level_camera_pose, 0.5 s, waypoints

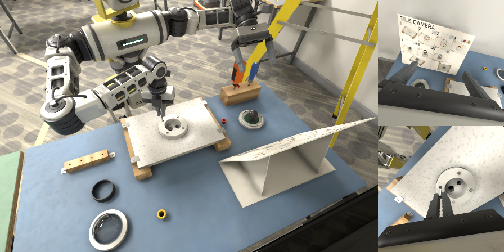R -106 572 539, 0 100 0, 100 0 -8, 8. L 229 367 568, 29 64 -71, -93 0 -38, 110. Base. Camera 705, 1 77 64, 100 -1 0
R473643385500600500600500492008 L557592392529564429407500462110 B500500500

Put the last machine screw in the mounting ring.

R474645386500600500600500492000
